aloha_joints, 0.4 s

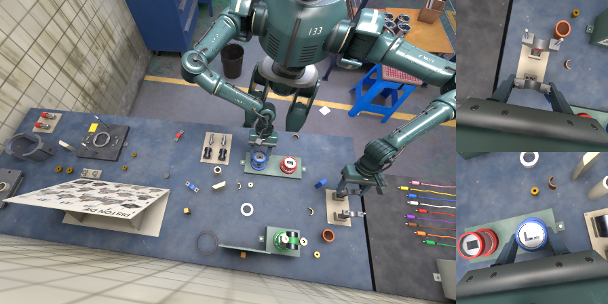R joints 90 13 -112 104 55 -66 89, 458 22 888, 44 11 -89, 25 -97 0, 56. L joints 106 68 -122 107 73 -62 59, 488 376 933, 33 10 -94, 25 -97 -1, 66. Torso joints 416. Base. Camera 814 56 1697, -37 -19 -91, -38 92 -4
[1.856, 1.193, -2.122, 1.866, 1.270, -1.078, 1.022, 0.60, 1.572, 0.229, -1.953, 1.819, 0.962, -1.145, 1.554, 0.51, 0.416, 0.000, 0.000, 0.000]

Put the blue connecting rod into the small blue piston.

[1.858, 1.194, -2.121, 1.869, 1.269, -1.080, 1.022, 0.49, 1.569, 0.207, -1.922, 1.718, 1.141, -1.144, 1.404, 0.43, 0.416, 0.000, 0.000, 0.000]
